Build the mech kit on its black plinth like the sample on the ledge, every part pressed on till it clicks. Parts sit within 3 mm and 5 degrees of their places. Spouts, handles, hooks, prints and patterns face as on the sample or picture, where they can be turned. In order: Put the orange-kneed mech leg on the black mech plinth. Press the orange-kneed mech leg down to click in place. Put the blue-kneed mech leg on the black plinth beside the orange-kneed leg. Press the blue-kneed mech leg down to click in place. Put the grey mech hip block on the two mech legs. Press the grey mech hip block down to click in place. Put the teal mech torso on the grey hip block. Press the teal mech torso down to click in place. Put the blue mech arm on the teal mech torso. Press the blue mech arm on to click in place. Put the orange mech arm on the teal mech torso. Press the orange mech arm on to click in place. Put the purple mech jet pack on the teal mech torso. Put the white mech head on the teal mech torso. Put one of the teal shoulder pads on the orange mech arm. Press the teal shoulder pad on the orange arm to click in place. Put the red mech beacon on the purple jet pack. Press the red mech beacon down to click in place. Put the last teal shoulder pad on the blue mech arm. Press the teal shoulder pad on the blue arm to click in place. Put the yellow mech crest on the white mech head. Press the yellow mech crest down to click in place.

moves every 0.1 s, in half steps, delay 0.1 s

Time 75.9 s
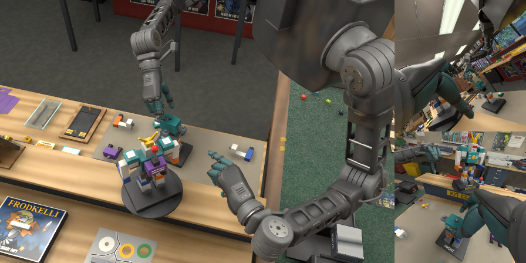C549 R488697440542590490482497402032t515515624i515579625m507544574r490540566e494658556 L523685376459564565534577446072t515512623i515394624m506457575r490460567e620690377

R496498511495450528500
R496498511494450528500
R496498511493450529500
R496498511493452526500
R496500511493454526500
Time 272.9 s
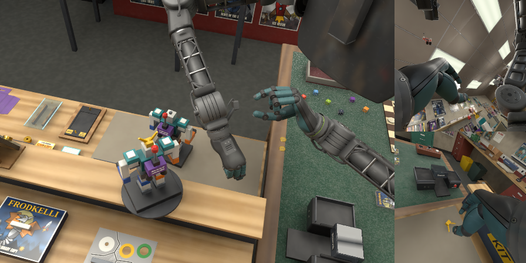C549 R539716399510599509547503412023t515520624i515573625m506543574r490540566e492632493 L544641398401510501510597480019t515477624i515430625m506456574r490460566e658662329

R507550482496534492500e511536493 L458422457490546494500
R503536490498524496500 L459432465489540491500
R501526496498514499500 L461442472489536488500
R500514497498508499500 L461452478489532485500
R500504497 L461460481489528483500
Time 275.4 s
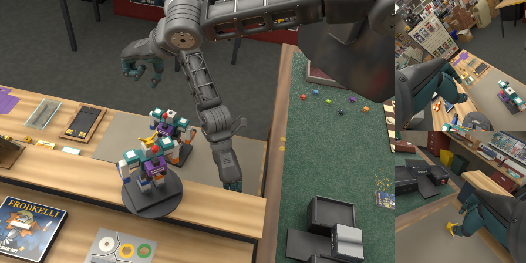C549 R541727395517598503524499403023t515520624i515573625m506543574r490540566e495641492 L475638408499600502590502457019t515477624i515430625m506456574r490460566e582562377

Le499500504
hold
hold
R502516501
R505532504
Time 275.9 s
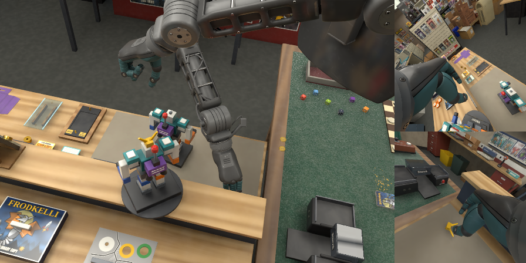C549 R541727395517598503524499403023t515520624i515573625m506543574r490540566e495641492 L475638408500600502591501460019t515477624i515430625m506456574r490460566e581563379

R508544506502500501500
R506546505
R507546504
R506540502
R506532502
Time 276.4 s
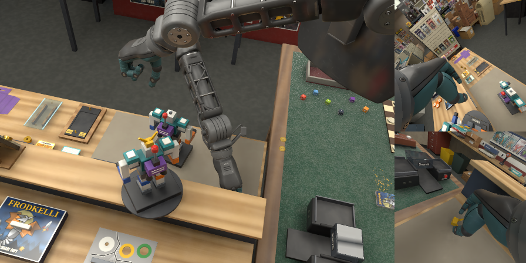C549 R543739396517599504524500403023t515520624i515573625m506543574r490540566e498647490 L475638408500600502591501460019t515477624i515430625m506456574r490460566e581563379

R502522501
hold
R500502500
R500500500
hold
Rt501505500i500496500
hold
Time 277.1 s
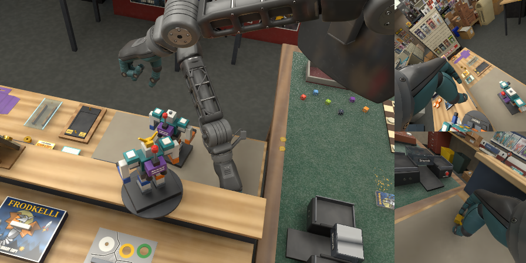C549 R543742396517599504524500403023t515520624i515573625m506543574r490540566e499650490 L475638408500600502591501460019t515477624i515430625m506456574r490460566e581563379

Rt500505500i500496500
Rt500504500i500496500
Rt500504500i500496500
Rt500504500i500496500
Rt500504500i500495500
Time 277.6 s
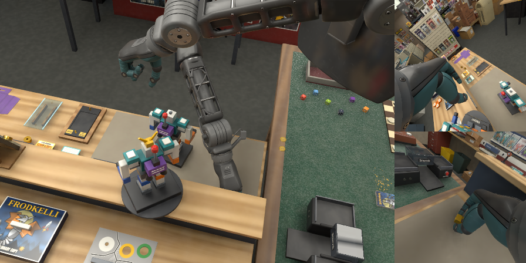C549 R543742396516599504524500403013t515527624i516567625m506543574r490540566e499650490 L475638408500600502591501460019t515477624i515430625m506456574r490460566e581563379

Rt500504500i500495500
Rt500504500i500495500
Rt500504500i500495500
Rt500503499i500496499
Rt500509497i501490497m500500498r500500498
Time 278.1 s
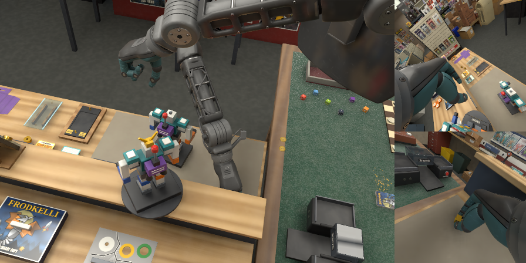C549 R543742396517599504524500403006t515532625i516562626m506543574r490540566e499650490 L475638408500600502591501460019t515477624i515430625m506456574r490460566e581563379

Rt501515495i502485494m500500497r500500497
Rt502517494i503484494m500500497r500500497
Rt502517494i503483494m500500497r500500497
Ri503484494m500500497r500500497
Rm500500497r500500497
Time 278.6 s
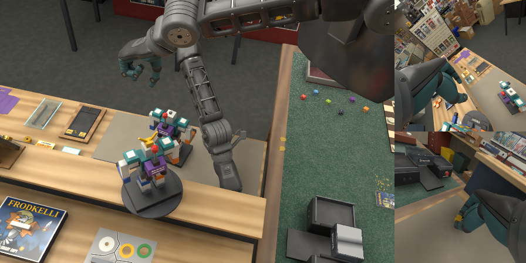C549 R543742396516599504524500403004t515533624i516560625m506544571r490540562e499650490 L475638408500600502591501460019t515477624i515430625m506456574r490460566e581563379

Rm500500497r500500497
hold
R500498500m500500497r500501497
R500488500
R500474503m500500497
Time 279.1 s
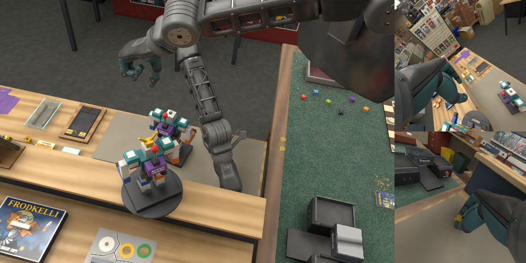C549 R543742396517599504524500403004t515533624i516560625m506544566r490541558e499650490 L475638408500600502591501460019t515477624i515430625m506456574r490460566e581563379

R497458516497496503500m500500497r500501499
R496446536492494509500
R491446560483488520500
R489452582476482529500m500501499r500501499
R486456595472480534500
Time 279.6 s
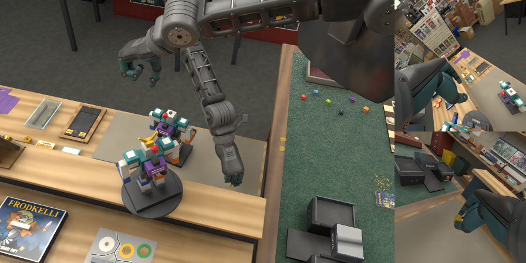C549 R541730404506600496530494405004t515533624i516560625m506544563r490542556e497645501 L475638408500600502591501460019t515477624i515430625m506456574r490460566e581563379

R483458598470480535500
R479458594470478535500
R472456589470478535500
R463454581470478535500
R460454573472478534500
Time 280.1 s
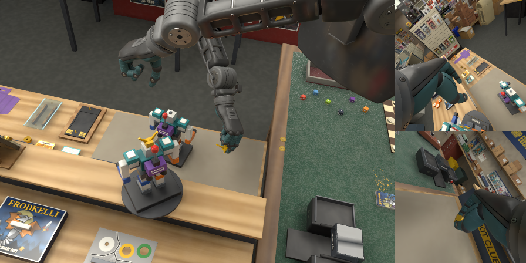C549 R535718427479592468551482416004t515533624i516560625m506545562r490543555e505637535 L475638408500600502591501460019t515477624i515430625m506456574r490460566e581563379

R458458556474480531500
R459462539477484528500
R456462531477486528500
R446456530474482531500
R432450529472480534500
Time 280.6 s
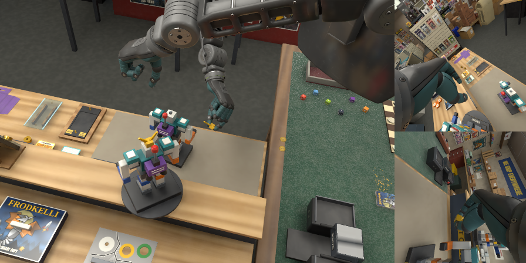C549 R523706439463574444569481430004t515533624i516560625m506545562r490543555e518624554 L475638408500600502591501460019t515477624i515430625m506456574r490460566e581563379

R418446520470480535500
R413446511470480532500
R412450502470480532500
R412456497472480534500
R421468491472480534500
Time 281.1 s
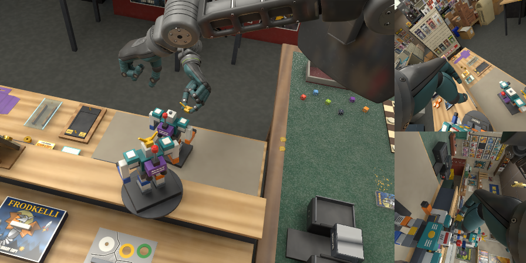C549 R501692441458544420585489449004t515533624i516560625m506545562r490543555e522617559 L475638409500600502591501460019t515477624i515430625m506456574r490460566e581563379

R437484491474482531500
R460502492478486523500
R481512495484492516500
R494512498492496509500
hold
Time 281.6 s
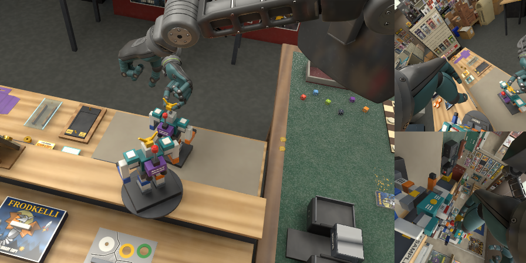C549 R490689439462518409592499462004t515533624i516560625m506545562r490543555e517623554 L475638408500600502591501460019t515477624i515430625m506456574r490460566e581563379

hold
hold
R504502501498500493500t503517495
R507504501495500488500
R507506501
R503508500
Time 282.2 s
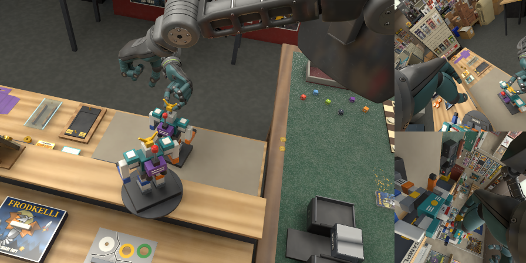C549 R490690439463518409592496462005t516533624i516560625m506545562r490543555e517624553 L475638409500600502591501460019t515477624i515430625m506456574r490460566e581563379

R500508500
R500506500
hold
R500502500
hold
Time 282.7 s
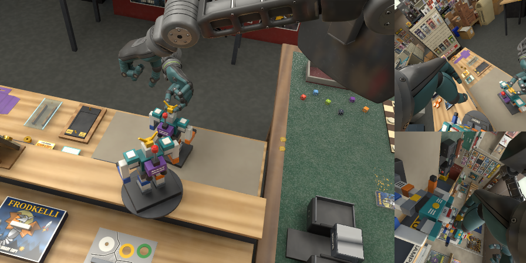C549 R491692439463518409592494462005t516533624i516560625m506545562r490543555e516624553 L475638408500600502591501460019t515477624i515430625m506456574r490460566e581563379

hold
R497500500
R497502500500498500500
R497504500
R500506500
R500508500
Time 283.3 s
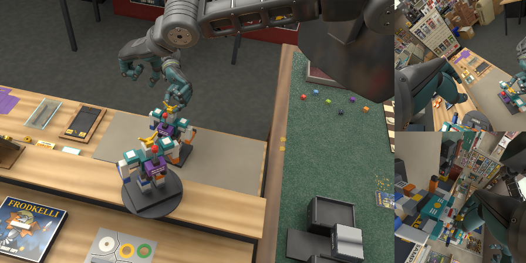C549 R490692439464518408593494463005t516533624i516560625m506545562r490543555e516625552 L475638408500600502591501460019t515477624i515430625m506456574r490460566e581563379

R500508500
R500508500
R500508500
hold
hold
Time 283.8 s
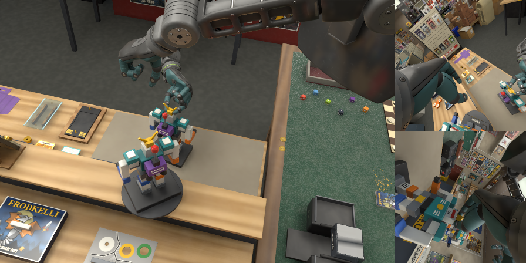C549 R490694439464518408593494463004t516533624i516560625m506545562r490543555e515626552 L475638408500600502591501460019t515477624i515430625m506456574r490460566e581563379

hold
Rt501509498i501491498
Rt501500500i500499500
Rt500498500i500502500
Rt500496500i500504500
R500500500t500492499i499508499m500500502r500499503
Rt500493500m500497504r500498506
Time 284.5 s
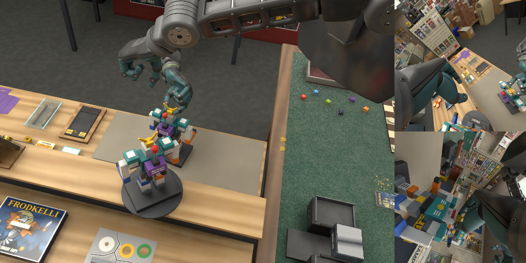C549 R490694439464518408593494463008t515530625i516563626m506545562r490543555e515626552 L475638408500600502591501460019t515477624i515430625m506456574r490460566e581563379

Rt500496500i499504500m500498508r500497507
Rm500499507r500498506
Rm500501506r500500504
Rm500500502r500500503
R502498507m500500502
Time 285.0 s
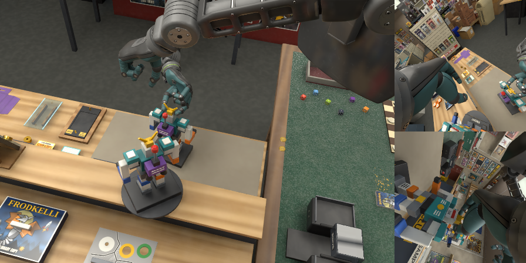C549 R490694439464518408593494463017t515524624i515570626m506543571r490540564e515626552 L475638408500600502591501460019t515477624i515430625m506456574r490460566e581563379

R507496516m500500502
R511488525502504494500
R512478529508512484500
R511464525516520472500m500501501
R504456514521526463500
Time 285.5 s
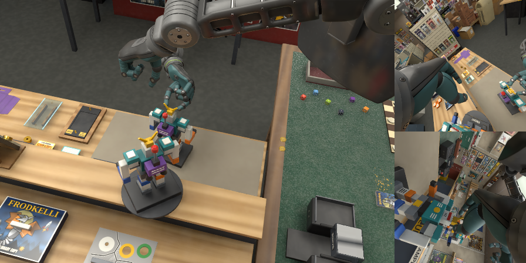C549 R492692444462522410591491459017t515524624i515570626m506543574r490540566e519622555 L475638408500600502591501460019t515477624i515430625m506456574r490460566e581563379

R500452503525528458500
R498456496524530455500
R498462493524530455500
R496470492524532455500
R495480493524530455500
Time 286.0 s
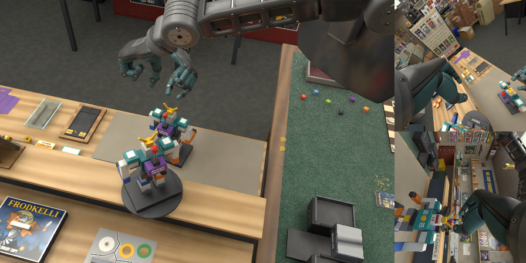C549 R492682446455555429570472434017t515524624i515570626m506543574r490540566e527611562 L475638409500600502591501460019t515477624i515430625m506456574r490460566e581563379

R495488493523530457500
R495494493521528460500
R495500493520524464500
R495506496517522467500
R494510495516522469500
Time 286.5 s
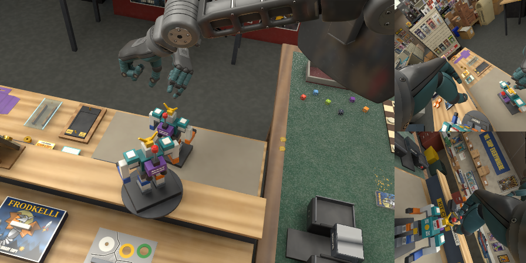C549 R491681445466582454539468414017t515524624i515570626m506543574r490540566e525606561 L475638408500600502591501460019t515477624i515430625m506456574r490460566e581563379

R494514495517522470500
R494520495518522469500e469480472
R495522493518522466500e466482466
R494524495518524466500e464474459
R494524495517524467500e463462454
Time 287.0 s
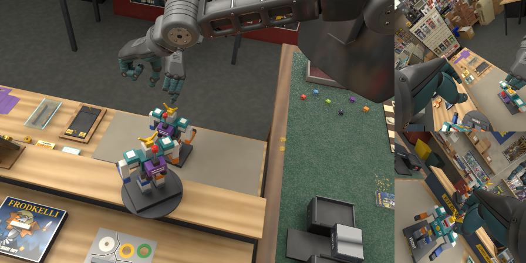C549 R490685444483595473513475404017t515524624i515570626m506543574r490540566e518601554 L475638409500600502591501460019t515477624i515430625m506456574r490460566e581563379

R497518495515520473500e467466452
R499510494511512481500e479474466
R500504497505506491500e490488484
hold
hold
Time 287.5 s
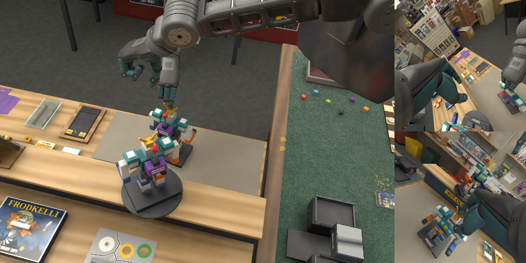C549 R490689444500599485495485401017t515524624i515570626m506543574r490540566e511593545 L475638408500600502591501460019t515477624i515430625m506456574r490460566e581563379

hold
hold
hold
R500500503
hold
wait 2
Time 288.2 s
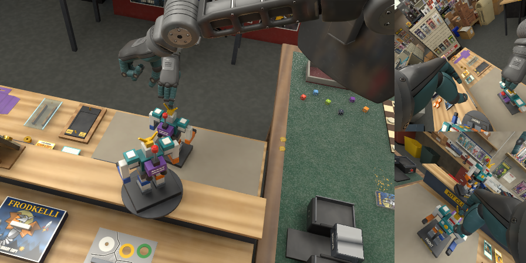C549 R490689444500599485495485401017t515524624i515570626m506543574r490540566e511594545 L475638408500600502591501460019t515477624i515430625m506456574r490460566e581563379

R498502499
R498506499
R498508499
R500510500
R502512501
R503516503
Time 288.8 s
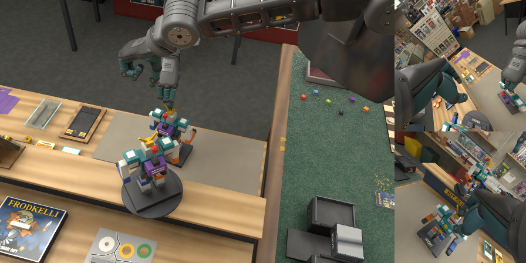C549 R490690444500599485495485401017t515524624i515569626m506543574r490540566e511594545 L475638408500600502591501460019t515477624i515430625m506456574r490460566e581563379

R505522507
R506526508i500499500
R508526509 L502502501
hold
hold
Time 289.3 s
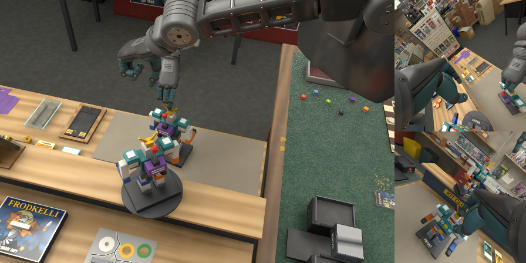C549 R490691444499599483495483402017t515524624i515570625m506544574r490540566e511597546 L475638409500600502591501460019t515477624i515430625m506456574r490460566e581563379

R508524506
hold
hold
R509530511i501499501
R511538515
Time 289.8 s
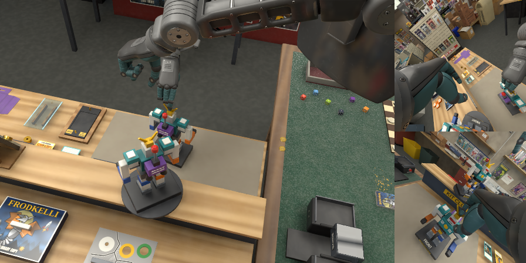C549 R490691444499598482495482402017t515524624i515569625m506544574r490540566e511597546 L475638409500600502591501460019t515477624i515430625m506456574r490460566e581563379

R513544516i501499502
R514548517
R516550518
hold
hold
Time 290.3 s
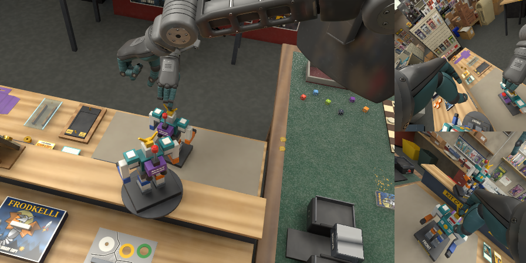C549 R490692444498598479496479402017t515524624i515570625m506544574r490540566e513600548 L474638409500600502591501460019t515477624i515430625m506456574r490460566e581563379

hold
R511538512
R506524505
R503508500i501498501
R500494497
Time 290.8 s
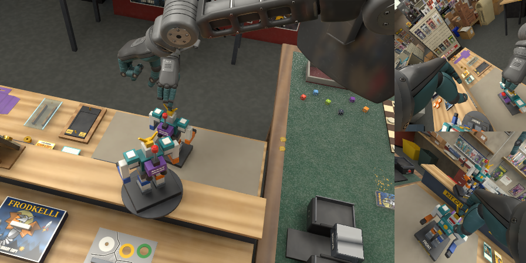C549 R490691444499598481495481402016t515524624i515568626m506544574r490540566e512599548 L475638409500600502591501460019t515477624i515430625m506456574r490460566e581563379

R500480497
R498472496
R498480499i499501499
R500492500
hold
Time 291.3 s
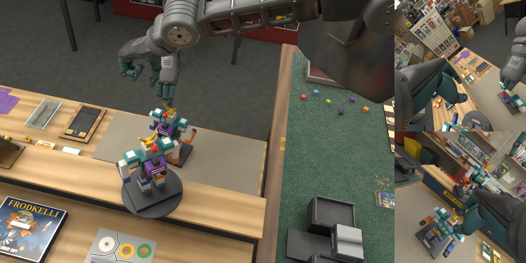C549 R489687443500599485495485401016t515524624i515568626m506544574r490540566e511592544 L475638409500600502591501460019t515477624i515430625m506456574r490460566e581563379

Ri500501500
R500500500t500495500i500506500
R500490500t500490500i500511500
R499476502
R499456504
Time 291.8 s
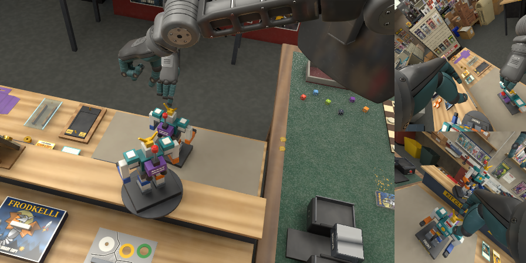C549 R489685443500599485495485401027t515518624i515576625m506544574r490540566e512591544 L475638409500600502591501460019t515477624i515430625m506456574r490460566e581563379

R501438508
R499428523
R498426540e556462533
R497428550e563460534
R496430551e564466533
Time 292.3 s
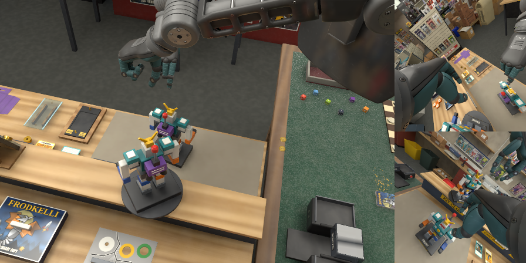C549 R489668449500599485495485401032t515514624i515579625m506544574r490540566e521584551 L475638409500600502591501460019t515477624i515430625m506456574r490460566e581563379

R496440546
R496454536
R498472522
R498488509
hold
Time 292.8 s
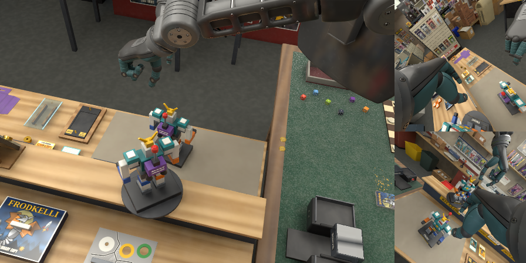C549 R488656458500599485495485401032t515514624i515579625m506544574r490540566e534578557 L475638409500600502591501460019t515477624i515430625m506456574r490460566e581563379

hold
hold
hold
hold
hold
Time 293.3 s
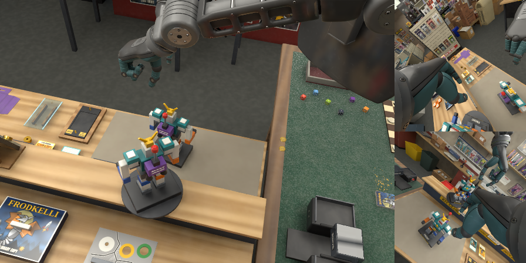C549 R488656458500599485495485401032t515514624i515579625m506544574r490540566e534578557 L475638409500600502591501460019t515477624i515430625m506456574r490460566e581563379

hold
hold
